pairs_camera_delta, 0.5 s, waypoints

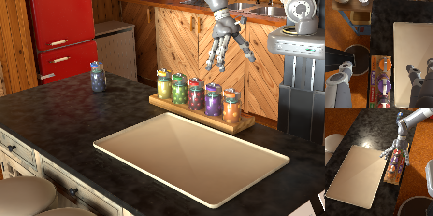R 287 -180 1847, 31 95 5, -75 28 -60, 152, tips 0 -88 178, 30 124 157, 0 89 179, -30 124 157. Base. Camera 816, -5 -92 -38

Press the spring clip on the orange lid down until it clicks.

position x=+11 y=-11 z=+5 rotation rx=+0.1 ry=+0.0 rz=-0.5 thumb thumb_x=+0 thumb_y=-5 thumb_z=-2 index index_x=+0 index_y=+0 index_z=+0 middle middle_x=+0 middle_y=+2 middle_z=-1 ring ring_x=+0 ring_y=+1 ring_z=+0 | base forward=+0 left=+0 turn_left=+0.0
